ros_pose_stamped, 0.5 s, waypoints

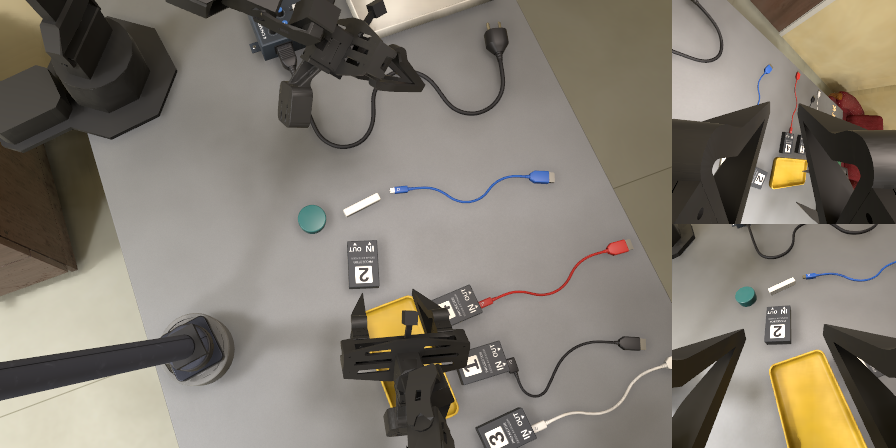R 262 -80 119, 24 72 -65, 91 -39 -10, 66. L 402 130 234, 59 -55 -59, 4 -71 70, 24. Camera 153 -141 920, 12 22 -97, 88 -48 0
right_pose: {position: {x: 0.2621, y: -0.0799, z: 0.1186}, orientation: {x: -0.770, y: -0.483, z: -0.322, w: 0.265}}
right_gripper: {position: 0.0660}
left_pose: {position: {x: 0.4015, y: 0.1303, z: 0.2341}, orientation: {x: 0.881, y: 0.134, z: 0.281, w: 0.355}}
left_gripper: {position: 0.0236}

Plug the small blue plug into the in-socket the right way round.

right_pose: {position: {x: 0.2600, y: -0.0434, z: 0.0762}, orientation: {x: -0.785, y: -0.512, z: -0.284, w: 0.204}}
left_pose: {position: {x: 0.4013, y: 0.1144, z: 0.1945}, orientation: {x: 0.865, y: 0.371, z: 0.141, w: 0.307}}
